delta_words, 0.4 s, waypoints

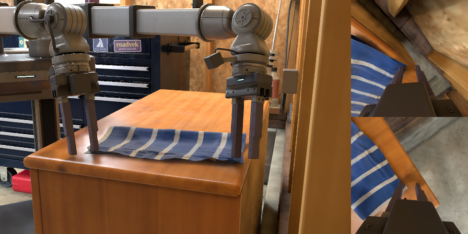R -172 235 691, 14 97 -21, -83 0 -56, 32. L 127 227 651, -7 93 -35, 57 -25 -78, 32. Camera 989, 0 24 97, 100 -1 0

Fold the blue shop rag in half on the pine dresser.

R left 13 near 8 tipaway 0 L right 9 near 14 tipaway 0
